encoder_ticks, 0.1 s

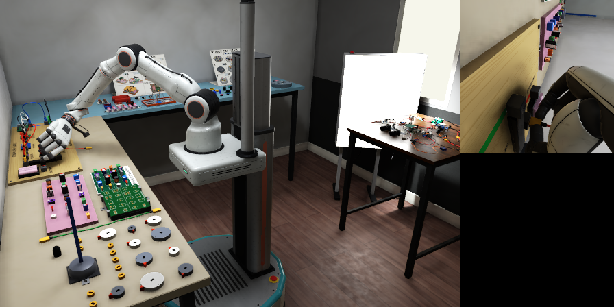R joints 48 54 79 -83 -91 8, 688 -323 893, 84 6 -54, -5 100 3, 1, tips 24 51 153, 26 81 156, 9 64 89, -14 61 79, -32 60 72. Torso joints 529. Base. Camera 611 1348 1516, -41 -82 -39, -89 45 -2
2589,2658,2945,1100,1017,2145,1,24,51,153,26,81,156,9,64,89,-14,61,79,-32,60,72,529,0,0,2048

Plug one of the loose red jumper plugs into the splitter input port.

2589,2661,2942,1100,1017,2144,0,25,56,152,27,76,154,9,64,89,-15,60,80,-31,60,72,528,0,0,2048
